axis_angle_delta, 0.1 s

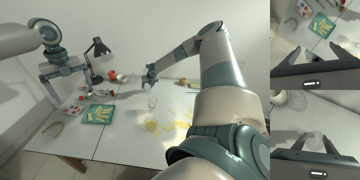R 626 -590 49, 36 -21 -91, -50 -87 0, 70. L 570 -57 299, 0 0 -100, 0 -100 0, 128. Camera 123 -55 622, 60 -47 -64, -62 -79 0

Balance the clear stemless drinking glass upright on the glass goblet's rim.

right position: -0.1 0.0 1.6; rotation: 0.96 0.24 -0.14 0.1; gripper: 6.0
left position: 0.0 0.0 0.0; rotation: -0.67 -0.74 0.04 0.1
